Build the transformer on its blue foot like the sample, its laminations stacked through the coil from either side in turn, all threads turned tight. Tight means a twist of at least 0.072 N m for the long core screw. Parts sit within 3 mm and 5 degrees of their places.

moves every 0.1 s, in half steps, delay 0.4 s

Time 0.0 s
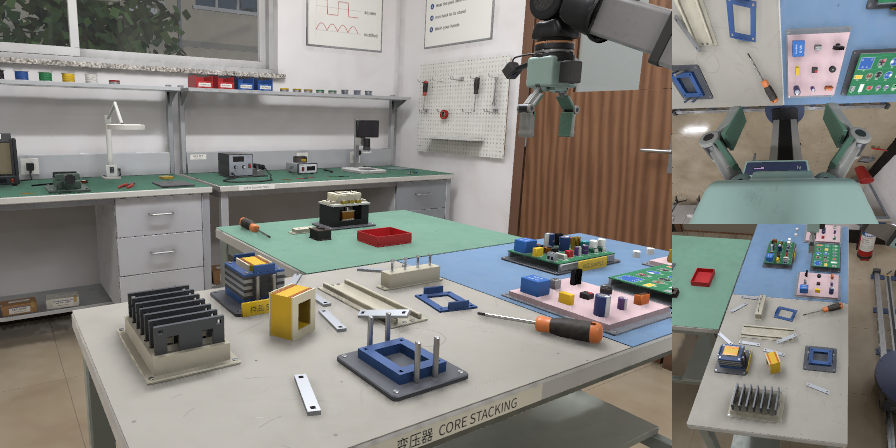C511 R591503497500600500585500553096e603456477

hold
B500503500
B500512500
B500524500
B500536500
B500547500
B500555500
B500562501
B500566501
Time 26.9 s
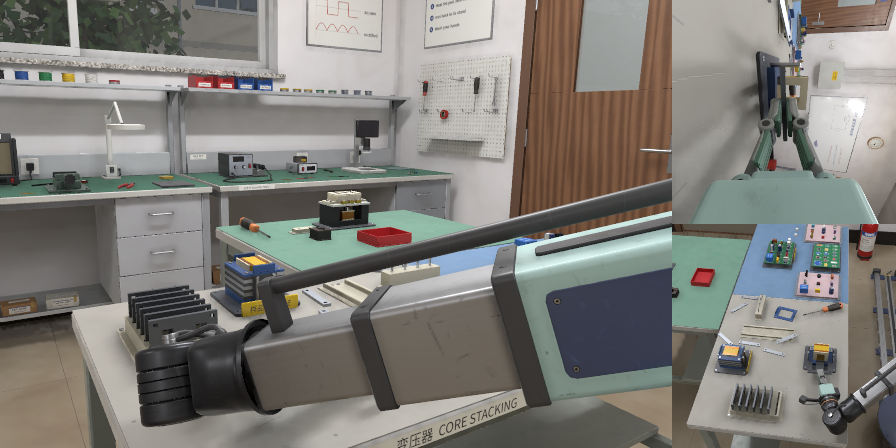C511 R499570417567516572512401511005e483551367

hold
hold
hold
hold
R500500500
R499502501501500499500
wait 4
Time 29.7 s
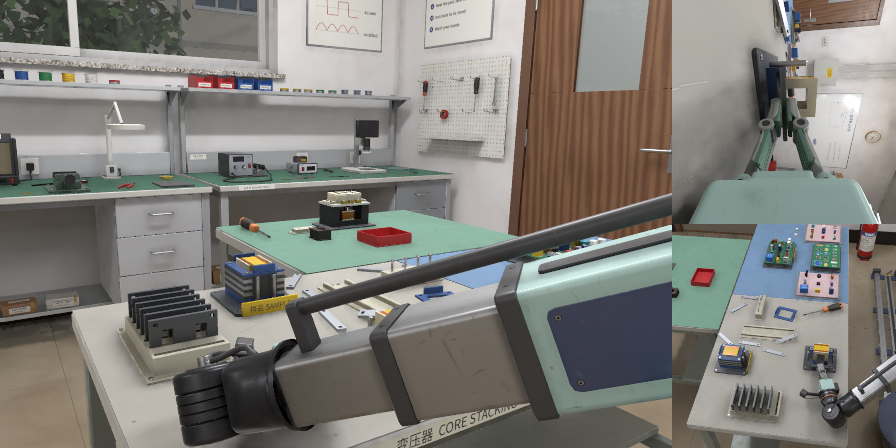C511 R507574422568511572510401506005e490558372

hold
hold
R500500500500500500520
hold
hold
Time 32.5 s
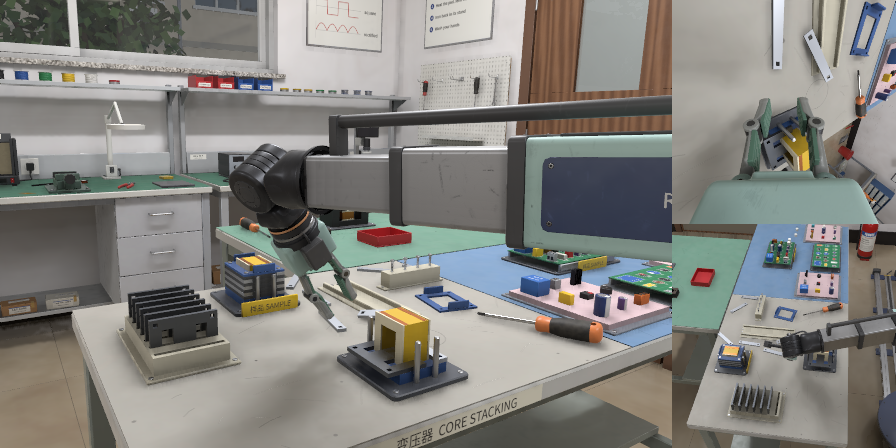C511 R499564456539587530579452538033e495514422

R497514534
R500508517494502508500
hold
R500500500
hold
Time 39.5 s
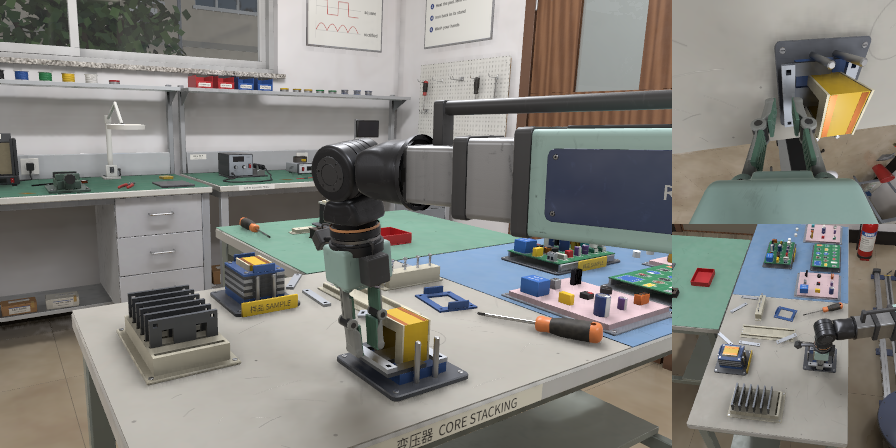C511 R508568423510599506585488552020e521511402

R514524509
R522508515
R527502516
R522500515
R518500510
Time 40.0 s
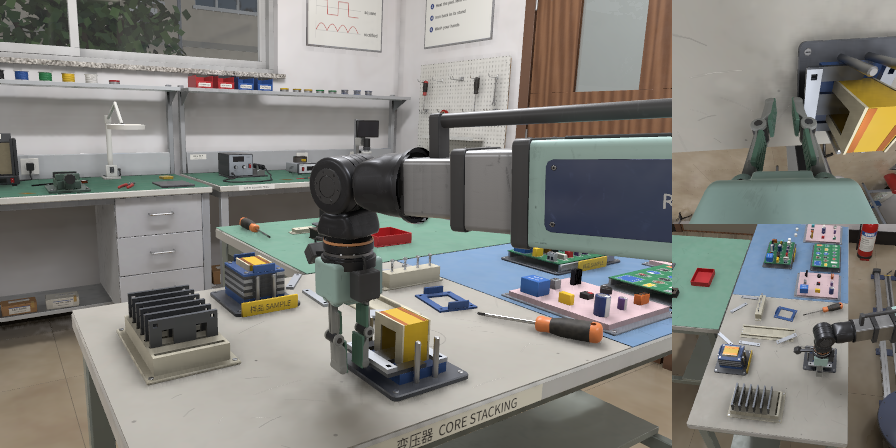C511 R504573421503600502585496552020e520515402

hold
hold
R501500501
hold
hold
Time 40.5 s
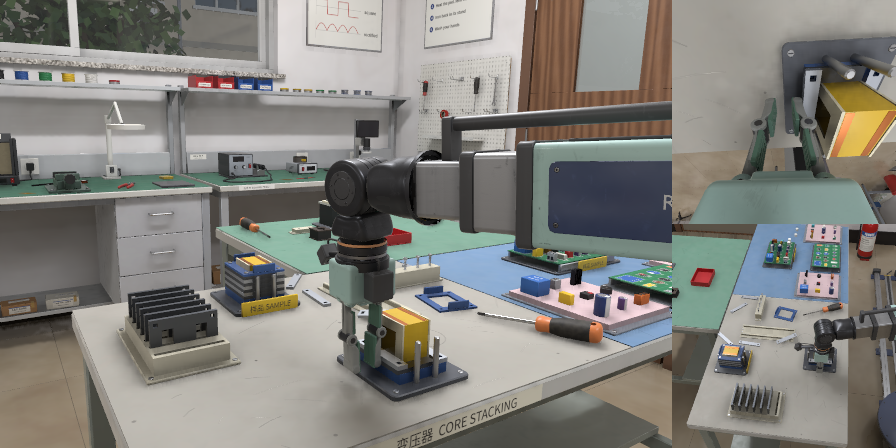C511 R508574423503600502585497552019e524515404

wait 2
R485494493500498500500
R466488485500492500500
R445478486500478500500
R431470492500460500494
R417464503497442500500
R406460510497430500500
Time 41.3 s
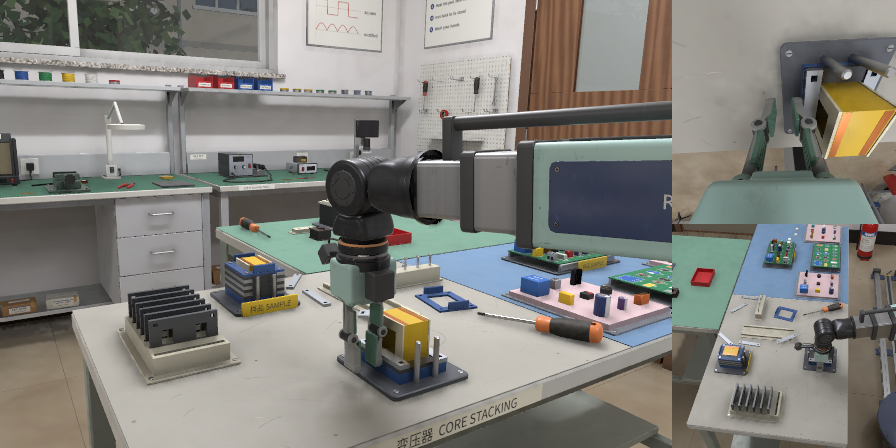C511 R508574423503600502585497553020e524515404

R396460517497422500500
R394462522499418501500
R389464526499416501500
R388468531499416501500
R386472532497416500500
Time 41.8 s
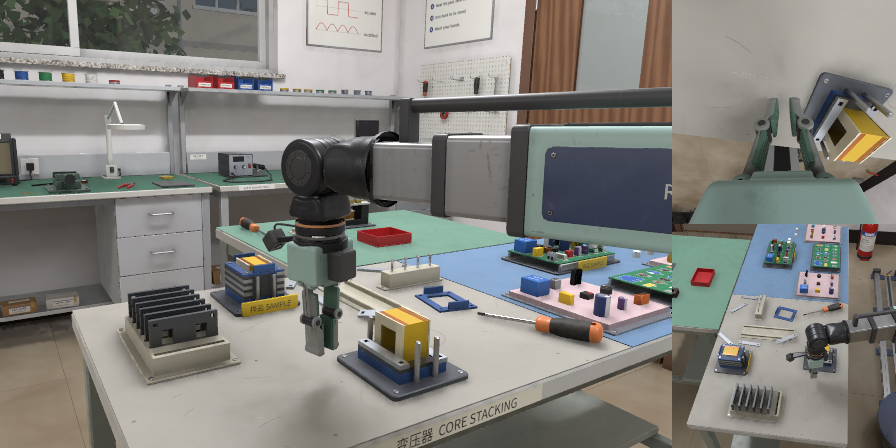C511 R493567423502600502563497577014e512511405

R386474532497418500500
R389478532497418500500
R393484531499418501500
R405490528499424501500
R418494524499432501500
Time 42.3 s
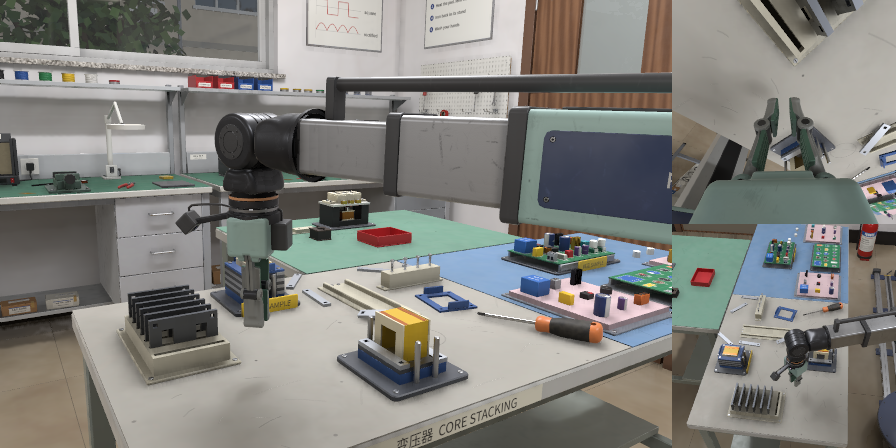C511 R470560428501600502511498599014e492505412

R435498522499448501500
R450502515499462501500
R469502508
R484502504
hold
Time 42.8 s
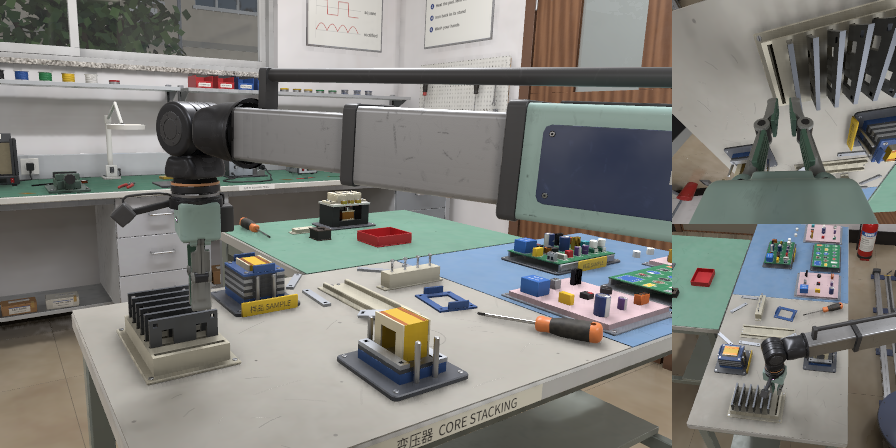C511 R451558435500600500459500591014e472502419

hold
hold
hold
hold
R500514500
R500528500
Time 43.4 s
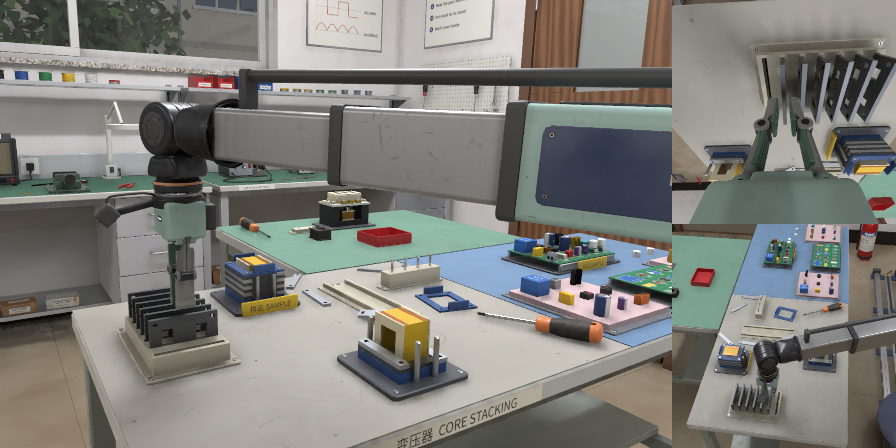C511 R446558436500600500448500585014e466502422

R500540500
R500540500
R500528500
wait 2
R500502500500498500486
hold
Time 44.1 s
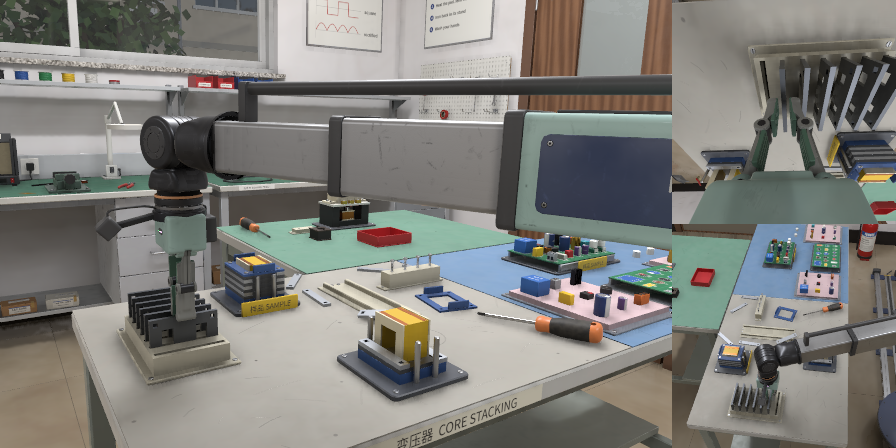C511 R446563436500600500448500585014e466506422

hold
hold
hold
hold
hold
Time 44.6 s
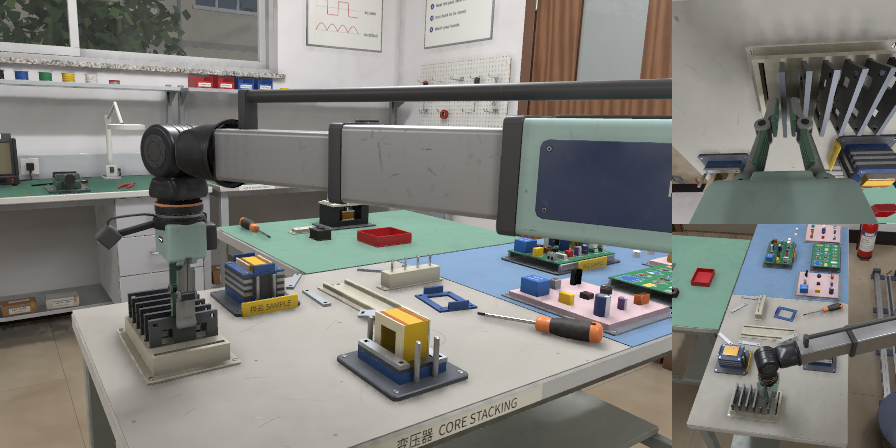C511 R446565436500600500447500585008e466508422

hold
R500482500
R500464500
R501450499
R504446499501502501500
R517446495500504506500
R533446491497508508500
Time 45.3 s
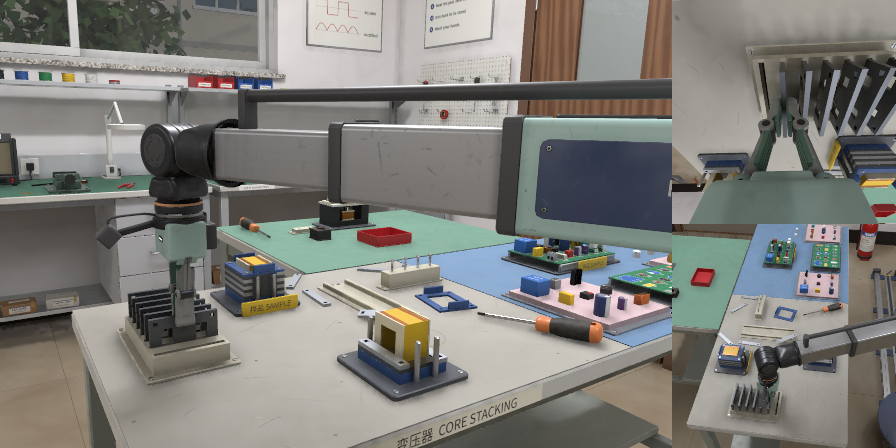C511 R446564436500600500447500585005e466508422

R557444487491514511500
R578440483486522514500
R604438481476530518500
R623438478470538521500
R640440481463544522500
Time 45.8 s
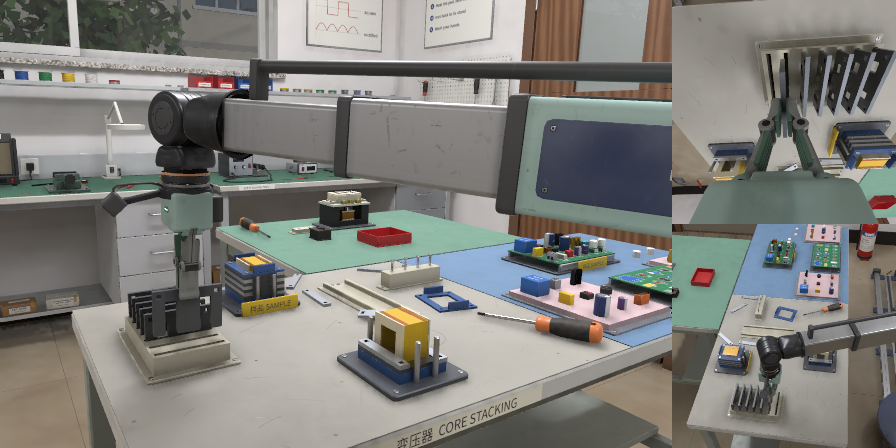C511 R448553435497600499450499586005e469499421

R650446483460546522500
R657454487459548521500
R661464494459550521500
R664474500456552520500
R665484507454552519500
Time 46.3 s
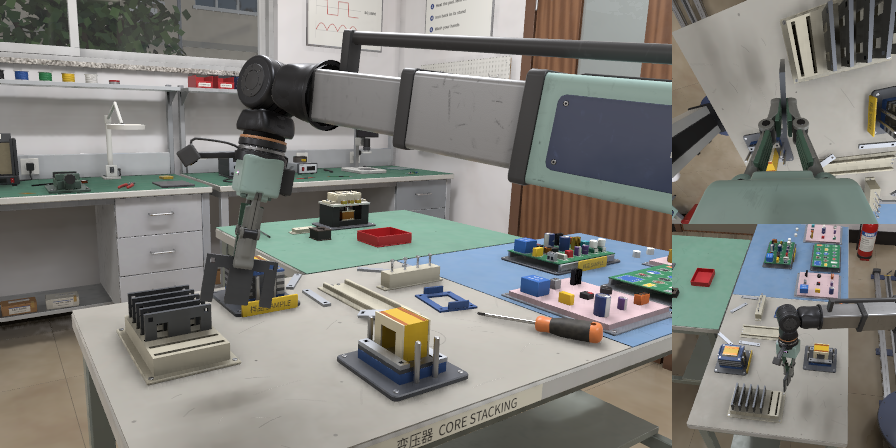C511 R471541431482597484471510595005e495490423

R664496514450554518500
R659508521447554517500
R651520529445554517500
R641532534443550519500
R625544540442548517500
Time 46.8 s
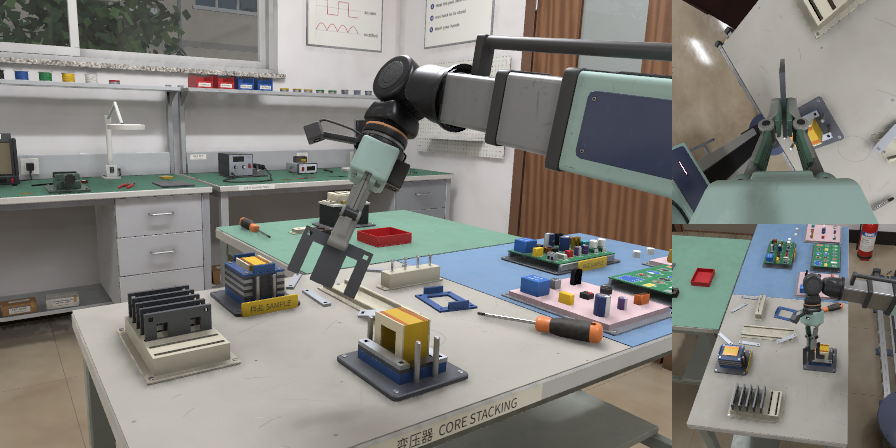C511 R503536430459585467501537593005e536490428

R611554543440542519500
R593564544440538519500
R577570542443532519500
R556574538446526519500
R540576533449520519500
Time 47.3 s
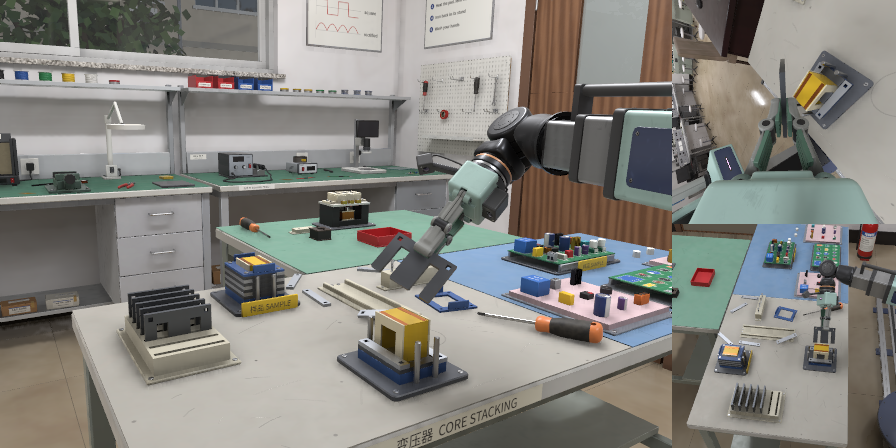C511 R532541436434562457523571567005e573504435

R521576527454514516500
R508574520460508513500
R493570510470502509500
R483564500477500505500
R475552491486498503500
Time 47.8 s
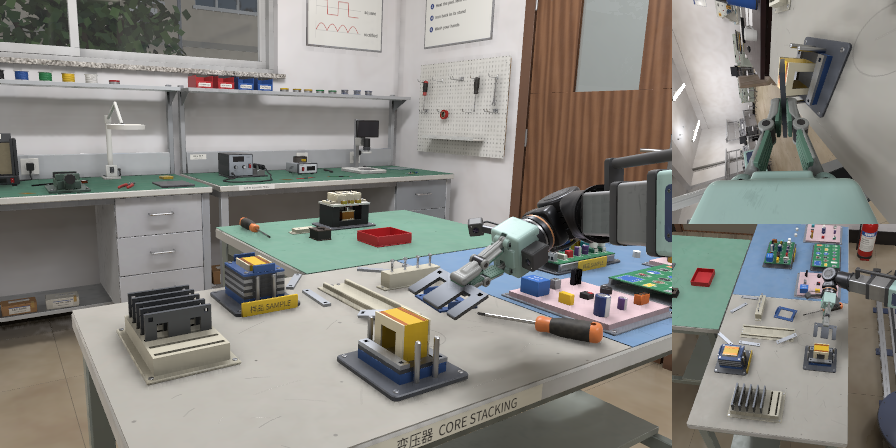C511 R546555444418534453522593529005e593529445

R475540485490498501500
R480526488
hold
hold
R500500500
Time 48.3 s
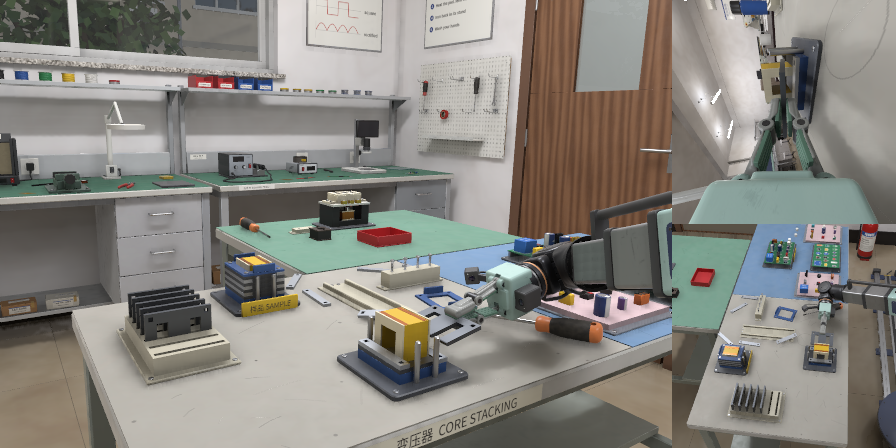C511 R544568445416520450516598511005e594548450

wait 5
R500500500
R497502500
R494502497
R492500494
R489500491
R486498491500500500500
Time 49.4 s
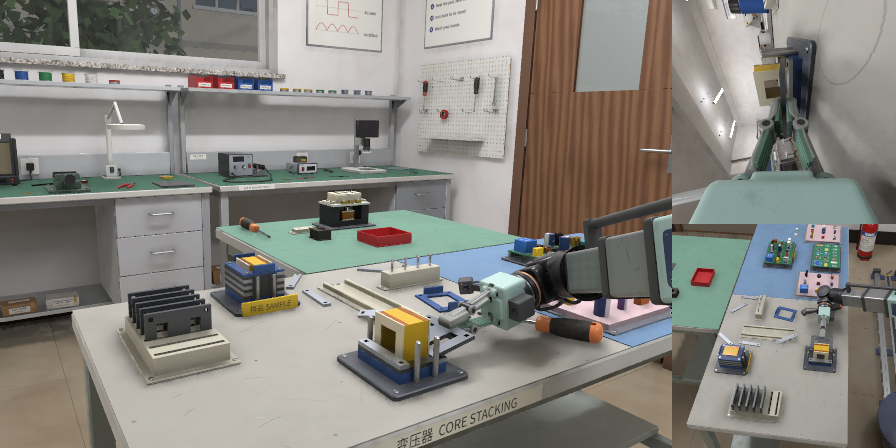C511 R542571444416519449516598510005e591552449

R486500491
R487498493
R487500493
R487500493
R486500491
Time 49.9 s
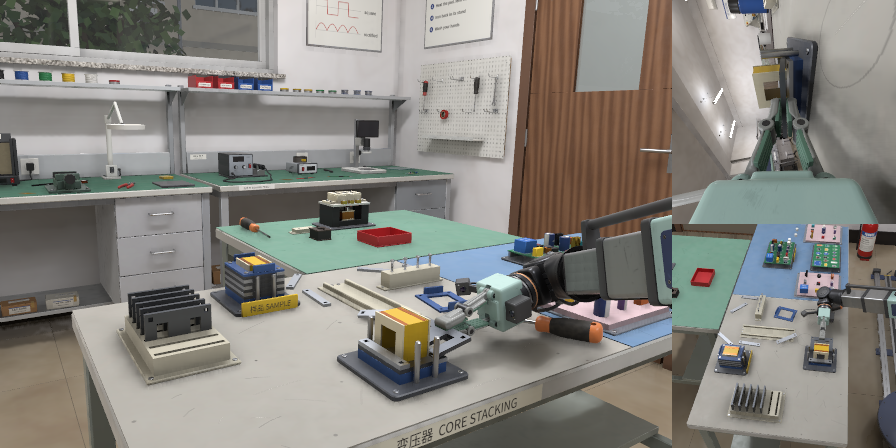C511 R540571443416519449516598510005e590552448

R486498491
R487498490
R489500491
R489502491
R489502494
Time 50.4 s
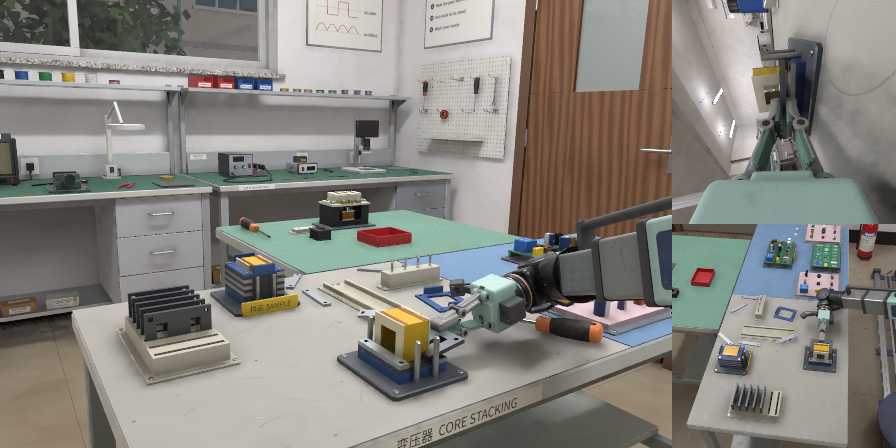C511 R537571441416519449517598510005e588552447

hold
hold
hold
hold
R500500500500500500529
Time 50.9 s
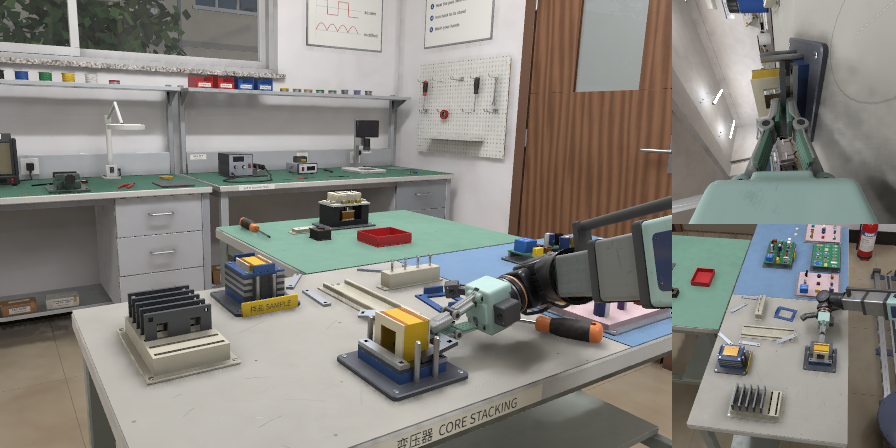C511 R535571440416519449517598510005e586552445

hold
hold
hold
hold
hold
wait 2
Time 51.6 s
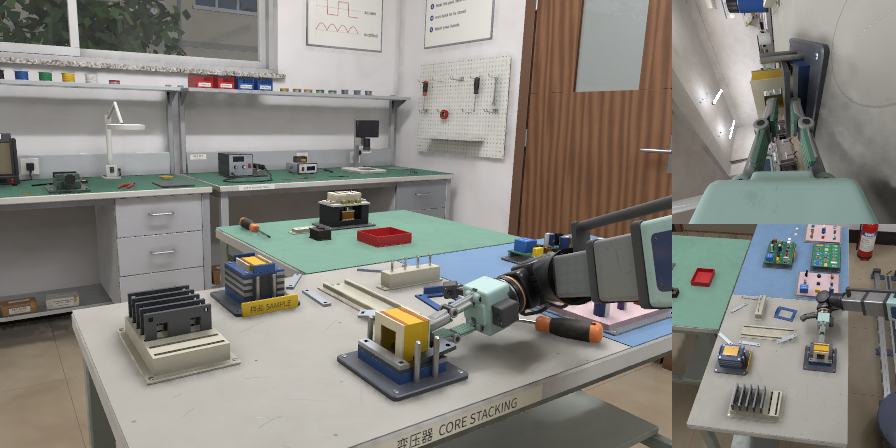C511 R534571439416519449517598510026e585552445

R515500510
R531500520501498499500
R535496530509496492500
R528492534517492480497
R511488537530488465500
R496484540540482453500
R484482544548480443500
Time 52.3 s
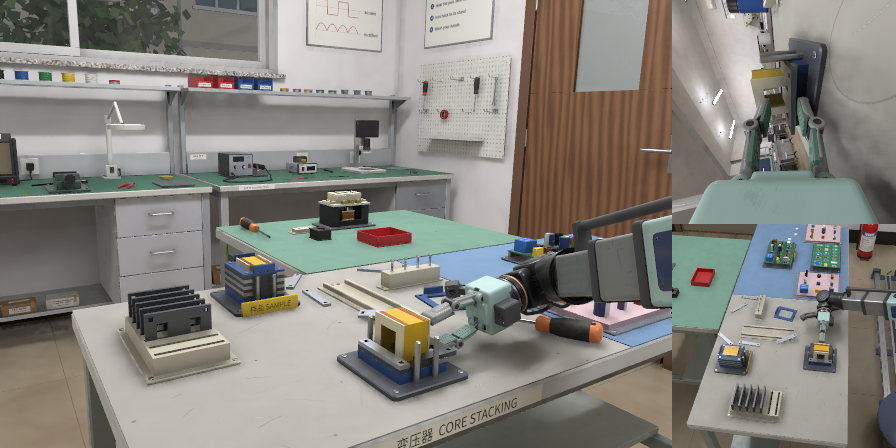C511 R536571441416520449517598510035e587552446

R474482545552478439500
R467482546553476437500
R462484547555476436500
R458486549555476436500
R457486550555476436500
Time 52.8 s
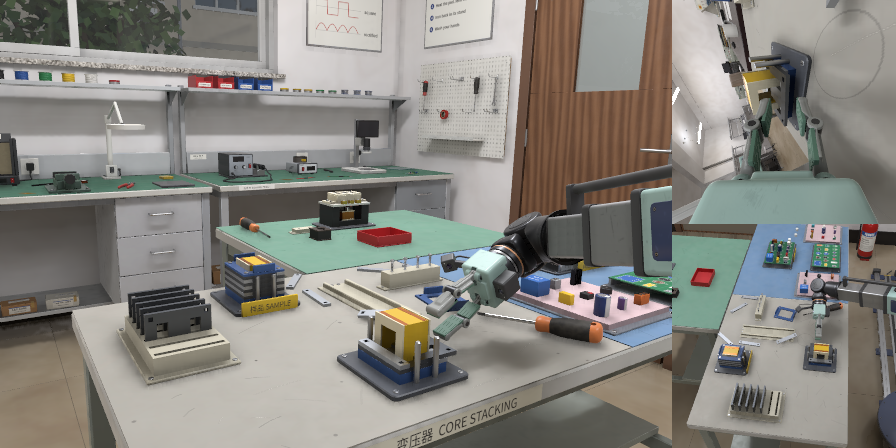C511 R538569448429548448537588531032e582537453

R455490549555476436500
R455492549555476436500
R454494547556476434500
R457496547555476436500
R458498543555476439500
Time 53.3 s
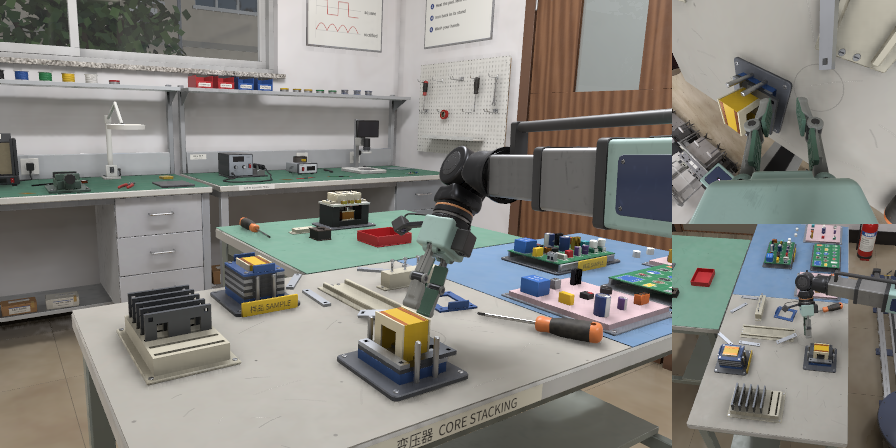C511 R531566458468588466560547565032e557515454

R464502540550478443500
R468504533542482454500
R474504525530488465500
R484504515517492480500
hold
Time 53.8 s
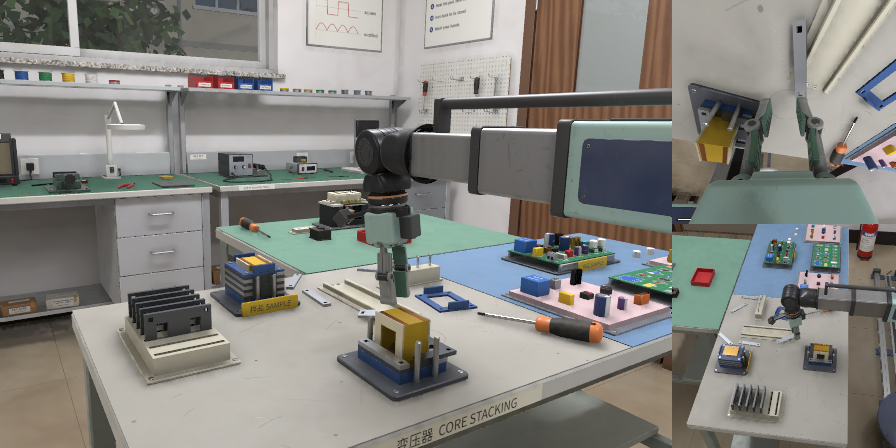C511 R522565467515599500556492582032e527509446

hold
R500500500501500499500
hold
hold
hold
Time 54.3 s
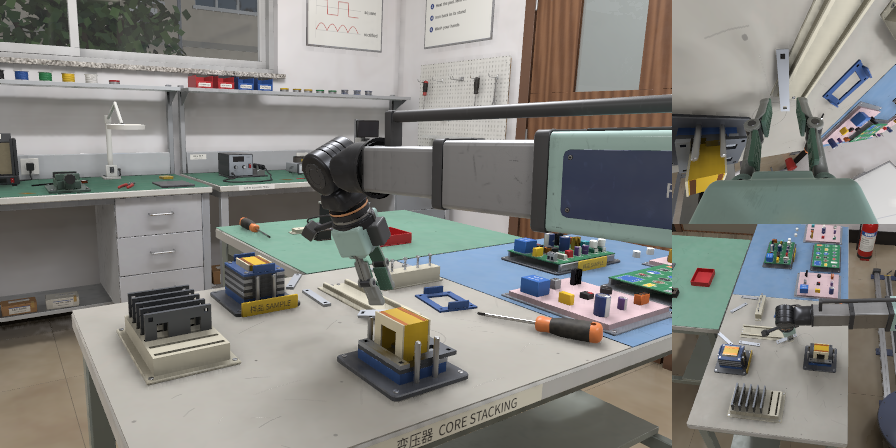C511 R518566472536591521543463582032e512514440

R508520506
R515538510497500500500
R520552514
R518550513
R513536507
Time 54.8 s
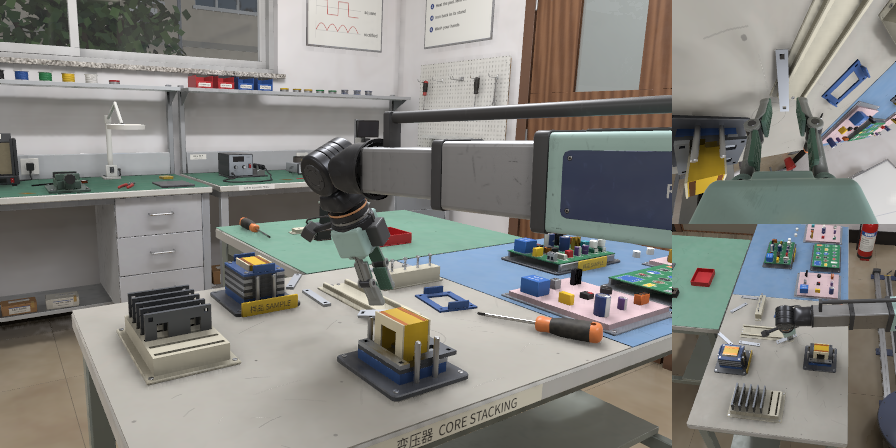C511 R518566472537590522543463582032e512514440

hold
hold
R501502501500502500477
hold
hold
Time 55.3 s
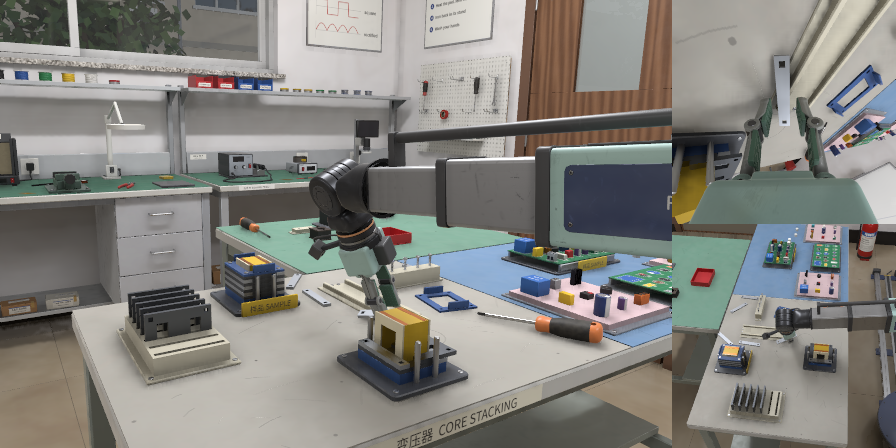C511 R521575474537591521543464583032e515521442

hold
hold
hold
R501482499
R501464496500500503500
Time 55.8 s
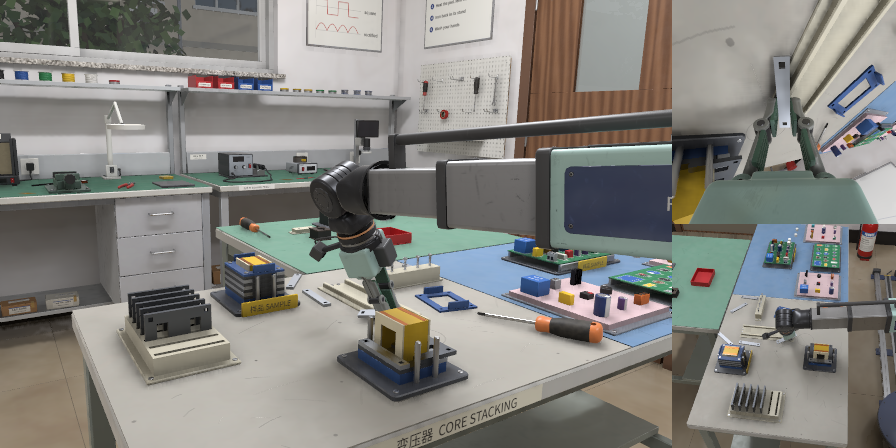C511 R521575474537591520544464582014e515521443

R507450485497506508500
R516448468494514517500
R529454441488526525500
R541460416485534534500
R554466389482542542500
R560474372479546548500
R559482371479546548500
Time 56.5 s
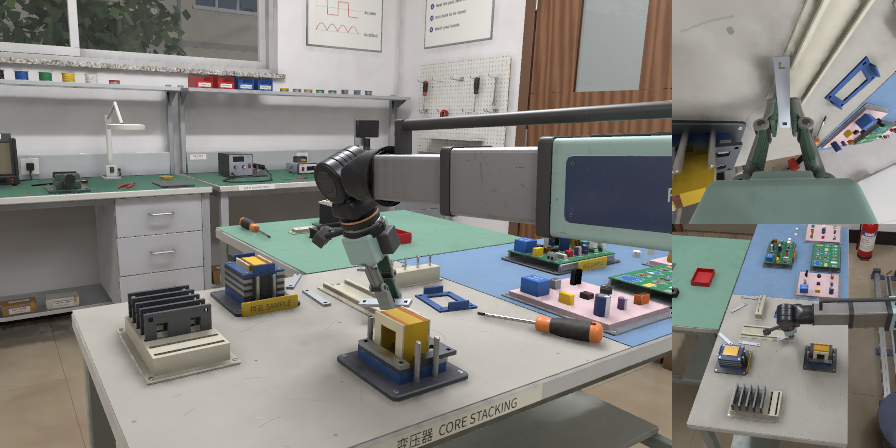C511 R522569472534592518547466581014e517515442

R550494382481542544500
R533508404484536535500
R517520428488526528500
R502530453493516518500
R493536470496508510500
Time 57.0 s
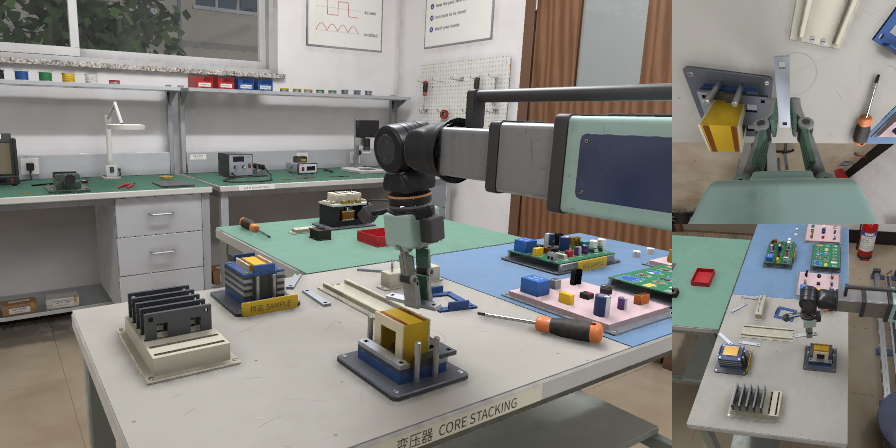C511 R532562451509600501574492567014e539506429

R492528486
hold
hold
hold
hold
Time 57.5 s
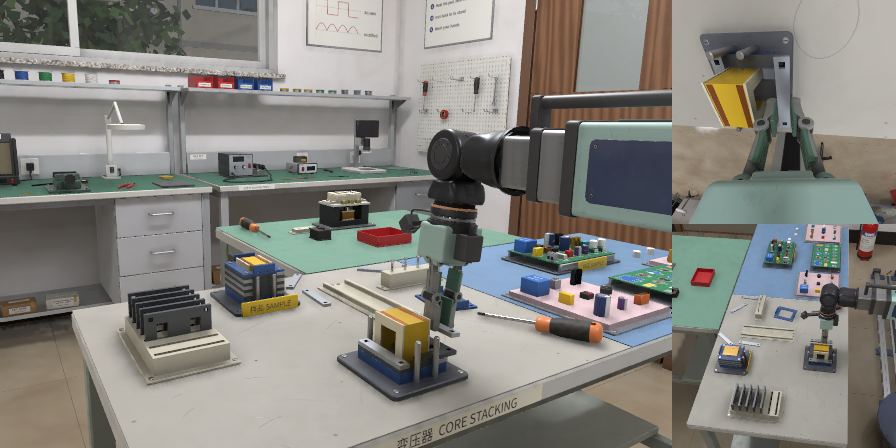C511 R535566437490599494584512553014e553509418

hold
hold
R500506500
R500512500
R500512500
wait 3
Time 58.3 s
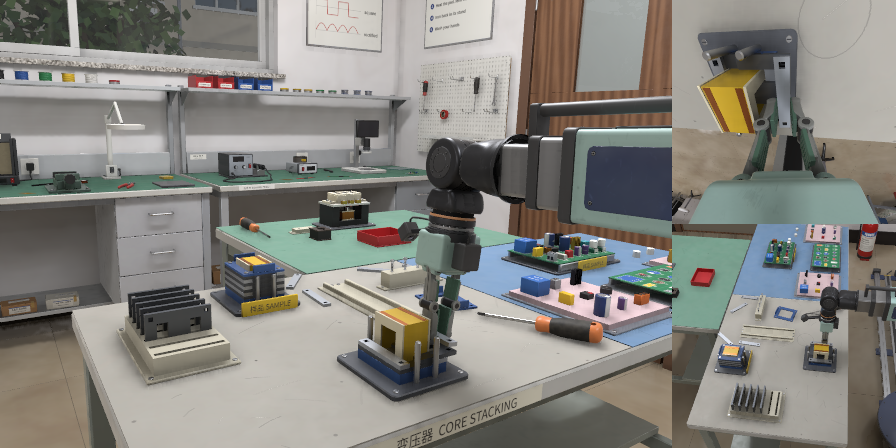C511 R535568436490599494584512552014e552511418

hold
R500502500500500500510
R500502500500500500505
hold
hold
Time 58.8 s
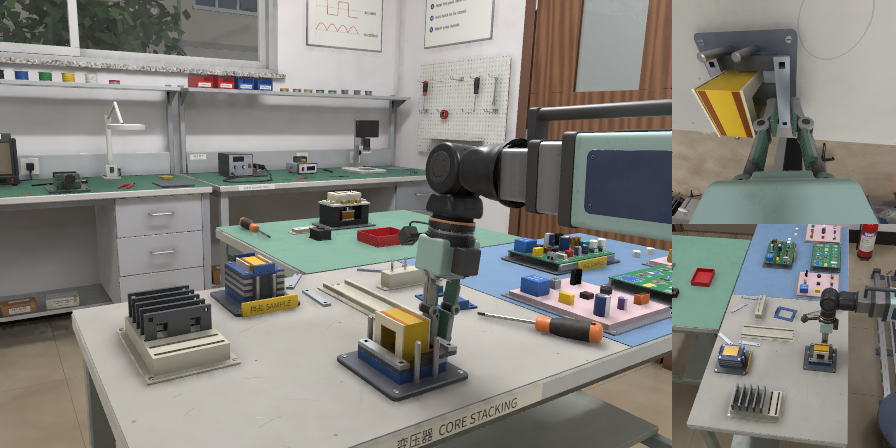C511 R535570436490599493584512552014e552512418

hold
hold
R500488500
R503478503
R513476513503500497500
R522484526506500492500
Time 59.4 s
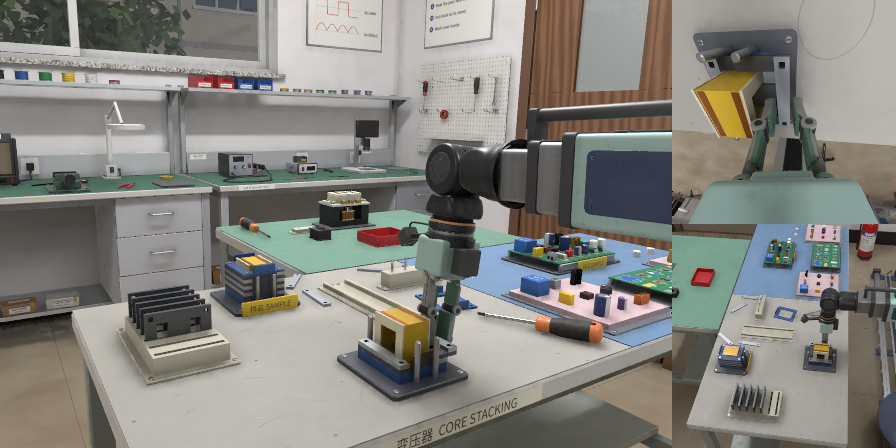C511 R535570436490599493584512552020e552513418

R530494537507500487500
R530504540507500487500
R524524530506500492500
R512540516
R499538501
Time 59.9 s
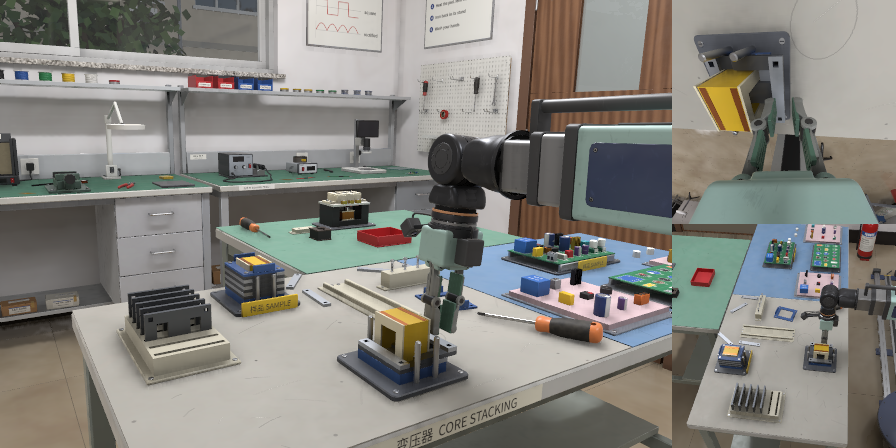C511 R537567438492600495585509552020e553510419

R486524491
R476508487
R473502484
R478500485
R483500488
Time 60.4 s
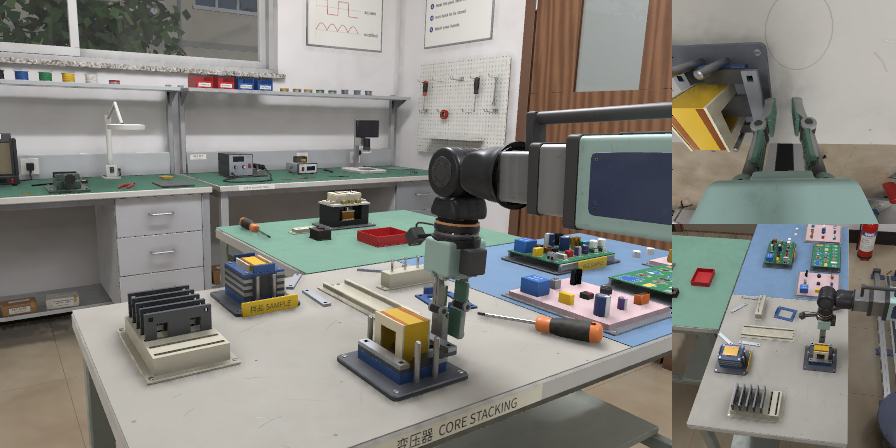C511 R540572443497600498585504553020e553513422

R490500493
hold
hold
hold
hold
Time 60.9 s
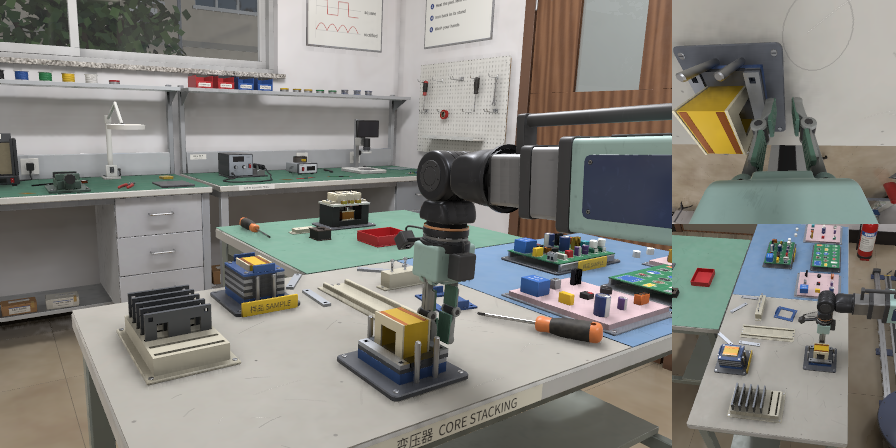C511 R536572440497600498585504553020e550514419

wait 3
R514494512
R528486520500498500500
R533472529500494500500
R525460532501488501500
R500444528503478503500
R474432525503468506494
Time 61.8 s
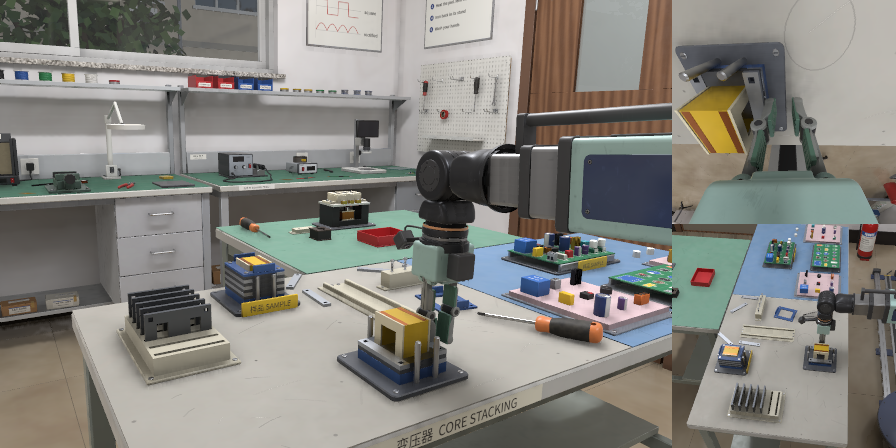C511 R536572440497600498585504553020e550514419

R440422519503454509500
R411416511503444509500
R384420506504438510500
R366428499505436511500
R354442496504436513500
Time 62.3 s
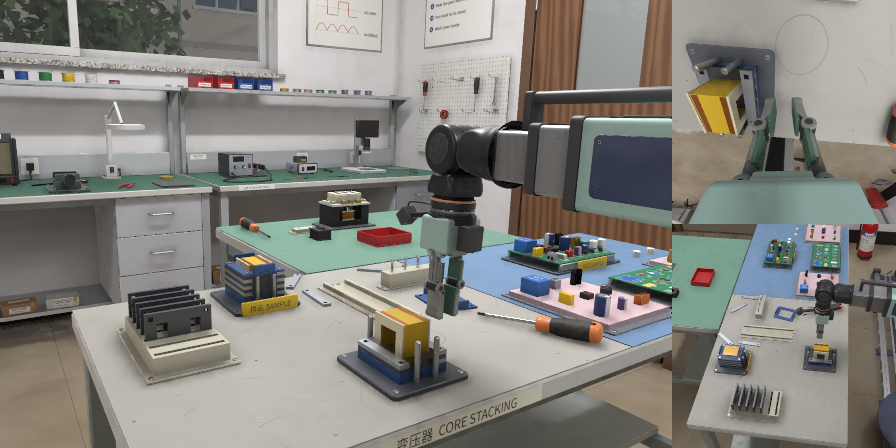C511 R537562446495600499577505563020e552507424

R349452493504438513500
R345464492503438511500
R343476490503438511500
R340488487503438511500
R340500487504438513500
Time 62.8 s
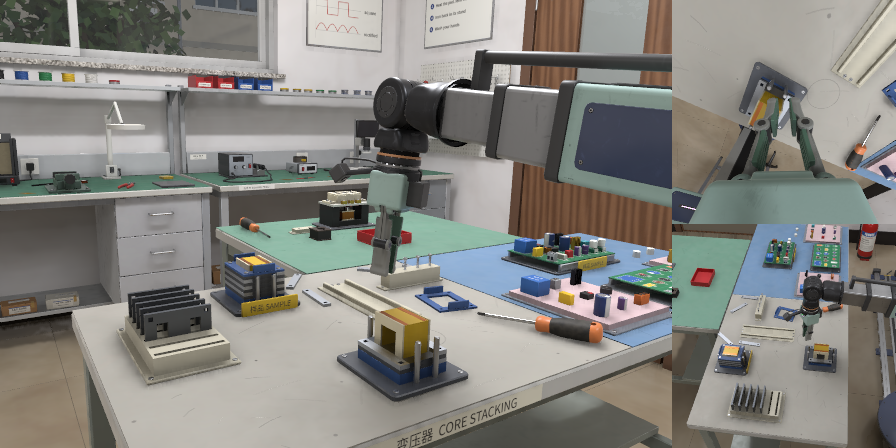C511 R513548447488599498543507590014e536495427

R340512487504438513500
R343524487504438513500
R347534486504438513500
R356544486504438513500
R371550488503444511500
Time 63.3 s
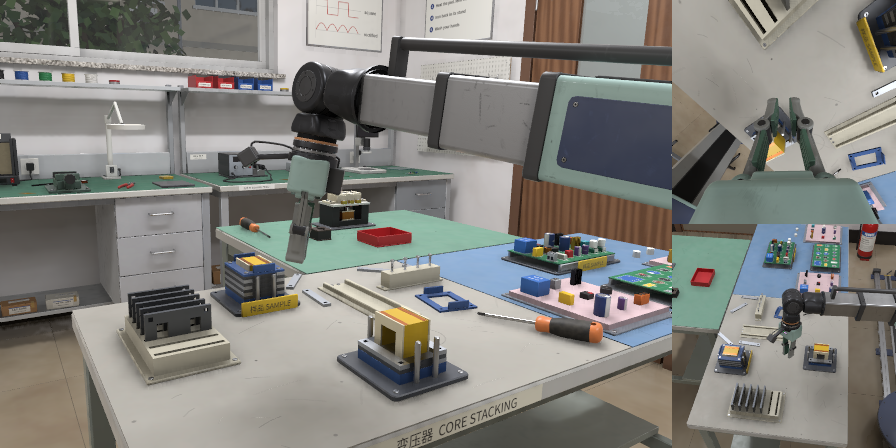C511 R482544445483598494501506600014e511491430

R391550491503452509500
R418544493501466507500
R442538495503478506500
R468524498501488504500
hold
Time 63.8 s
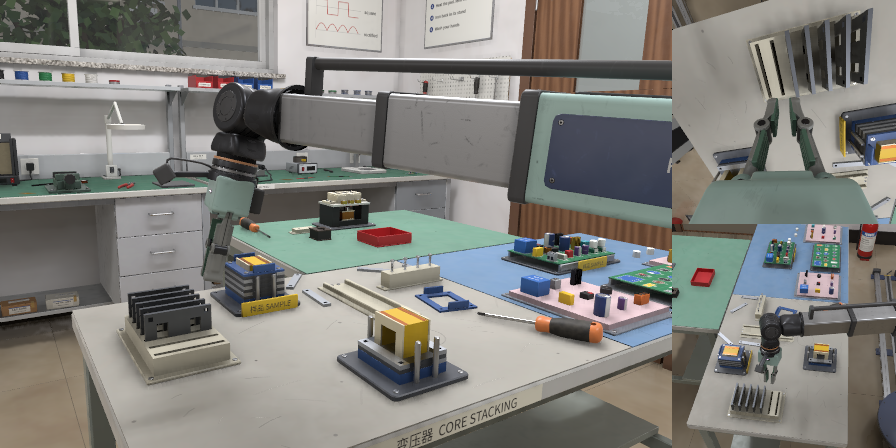C511 R452551443479597488460502591014e485497433

hold
R499500499
hold
hold
hold
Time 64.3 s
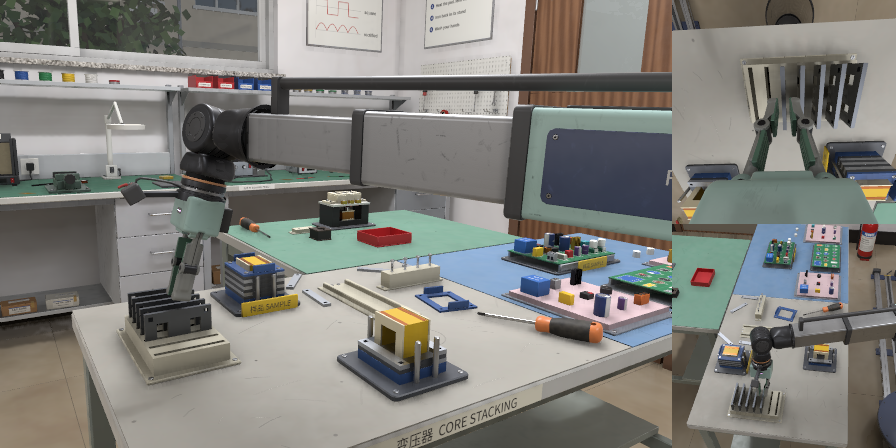C511 R443557443478597486448500585014e474503434

R500514500
R499528499
R499540499
R499538499
R501528499
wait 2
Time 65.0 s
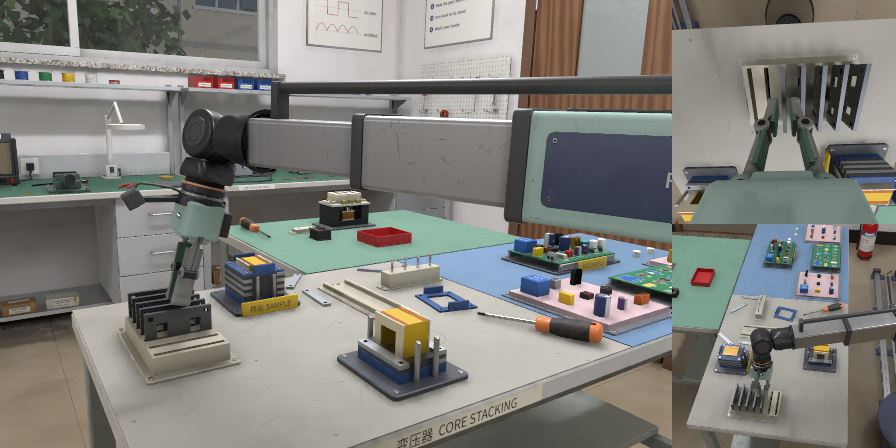C511 R443560442478597486448500585014e474505434

R500500500500500500486
hold
hold
R500500500
hold
hold
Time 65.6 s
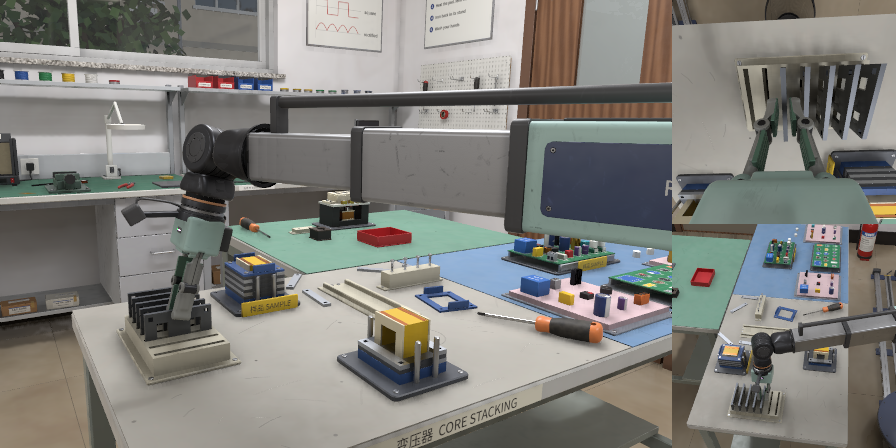C511 R443564442478596486448500585014e474509434

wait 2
R500482500
R500464500
R500448500503500500500
R504444499504502499500
R511450495510506499500
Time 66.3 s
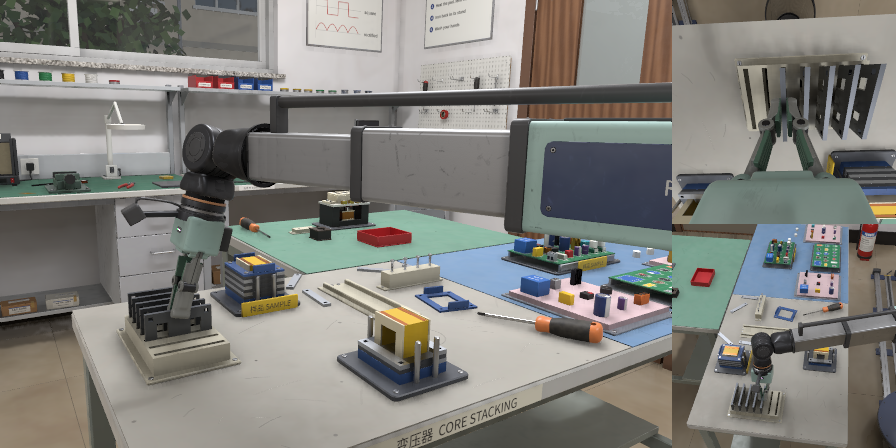C511 R443564442478597486448500585005e474509434

R521458490516512496500
R533470485528522495500
R544478480538532491500
R557486473551542490500
R570492466560548487500
